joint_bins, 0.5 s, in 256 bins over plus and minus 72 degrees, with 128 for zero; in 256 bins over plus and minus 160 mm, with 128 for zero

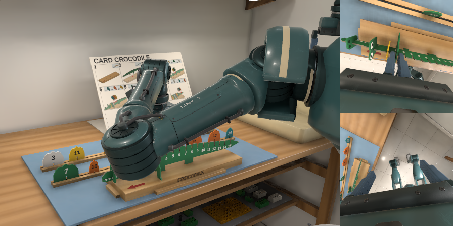R joints 118 7 -90 81 -63 97 -104, 415 39 329, 0 0 -100, 0 -100 0, 110. L joints -60 41 71 132 74 -105 44, 152 492 100, 1 0 -100, 75 -66 1, 9. Torso joints 371. Base. Camera -638 272 469, 93 21 -31, 24 -97 4

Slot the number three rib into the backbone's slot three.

128 128 128 128 128 128 128 255 129 130 133 128 132 123 129 29 128 128 128 128
